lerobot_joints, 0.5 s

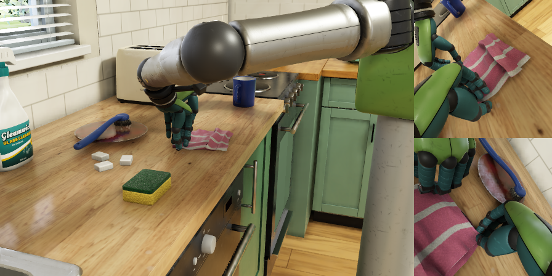R joints 78 8 -93 79 61 -55 35, 564 128 15, -5 -4 -100, 72 69 -7, 0, tips 16 43 122, 21 57 125, 4 54 124, -12 53 122, -28 55 109. L joints 80 65 -97 101 114 -50 -55, 487 251 17, 0 0 -100, -22 98 0, 12, tips 15 -33 124, 21 -61 126, 4 -58 125, -13 -61 122, -27 -63 110. Camera -150 1097 391, 52 -79 -32, -83 -55 1
{"right_j1.pos": 77.9, "right_j2.pos": 7.9, "right_j3.pos": -92.6, "right_j4.pos": 79.3, "right_j5.pos": 60.8, "right_j6.pos": -55.1, "right_j7.pos": 35.1, "right_grip.pos": 0, "right_thumb_x.pos": 15.6, "right_thumb_y.pos": 42.6, "right_thumb_z.pos": 122.3, "right_index_x.pos": 21.2, "right_index_y.pos": 56.9, "right_index_z.pos": 124.6, "right_middle_x.pos": 4.3, "right_middle_y.pos": 53.7, "right_middle_z.pos": 124.2, "right_ring_x.pos": -12.4, "right_ring_y.pos": 52.6, "right_ring_z.pos": 121.8, "right_little_x.pos": -27.8, "right_little_y.pos": 54.6, "right_little_z.pos": 109.4, "left_j1.pos": 79.8, "left_j2.pos": 64.8, "left_j3.pos": -96.7, "left_j4.pos": 100.7, "left_j5.pos": 113.7, "left_j6.pos": -49.7, "left_j7.pos": -55.2, "left_grip.pos": 12, "left_thumb_x.pos": 15.0, "left_thumb_y.pos": -33.1, "left_thumb_z.pos": 124.2, "left_index_x.pos": 20.9, "left_index_y.pos": -61.2, "left_index_z.pos": 125.9, "left_middle_x.pos": 4.0, "left_middle_y.pos": -58.3, "left_middle_z.pos": 125.0, "left_ring_x.pos": -12.8, "left_ring_y.pos": -61.0, "left_ring_z.pos": 122.1, "left_little_x.pos": -27.3, "left_little_y.pos": -63.4, "left_little_z.pos": 109.6}

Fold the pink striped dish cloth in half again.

{"right_j1.pos": 79.7, "right_j2.pos": 8.4, "right_j3.pos": -92.2, "right_j4.pos": 80.1, "right_j5.pos": 62.8, "right_j6.pos": -55.9, "right_j7.pos": 34.3, "right_grip.pos": 9, "right_thumb_x.pos": 14.5, "right_thumb_y.pos": 34.8, "right_thumb_z.pos": 124.8, "right_index_x.pos": 21.2, "right_index_y.pos": 58.3, "right_index_z.pos": 125.8, "right_middle_x.pos": 4.3, "right_middle_y.pos": 57.7, "right_middle_z.pos": 125.2, "right_ring_x.pos": -12.4, "right_ring_y.pos": 59.1, "right_ring_z.pos": 121.8, "right_little_x.pos": -27.8, "right_little_y.pos": 61.1, "right_little_z.pos": 109.4, "left_j1.pos": 79.6, "left_j2.pos": 64.6, "left_j3.pos": -96.9, "left_j4.pos": 100.5, "left_j5.pos": 113.4, "left_j6.pos": -49.6, "left_j7.pos": -55.2, "left_grip.pos": 12, "left_thumb_x.pos": 14.9, "left_thumb_y.pos": -32.6, "left_thumb_z.pos": 124.4, "left_index_x.pos": 21.9, "left_index_y.pos": -59.2, "left_index_z.pos": 124.9, "left_middle_x.pos": 4.1, "left_middle_y.pos": -61.9, "left_middle_z.pos": 125.4, "left_ring_x.pos": -12.8, "left_ring_y.pos": -61.0, "left_ring_z.pos": 122.0, "left_little_x.pos": -27.3, "left_little_y.pos": -63.4, "left_little_z.pos": 109.6}
